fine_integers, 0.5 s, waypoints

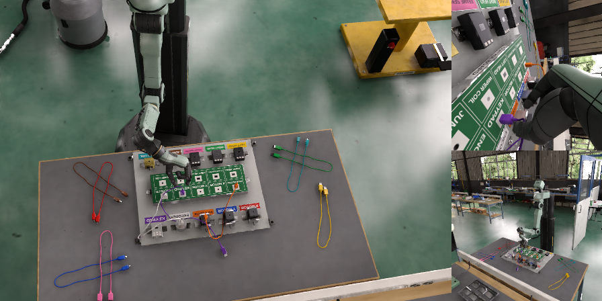R 559 190 904, 62 24 -75, -27 96 8, 16, tips 20 32 149, 20 81 150, 8 53 90, -14 48 80. Base. Camera 1405 310 2754, -49 3 -87, -9 99 8
55891,18970,90389,-2900,24150,2230,1608,1991,3165,14854,2025,8106,15022,822,5260,8969,-1352,4845,7995,0,0,0

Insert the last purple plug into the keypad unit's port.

65255,27222,97660,-3255,24064,1163,1631,1984,3177,14855,2017,8076,15020,817,5271,8991,-1352,4866,8016,175,0,15
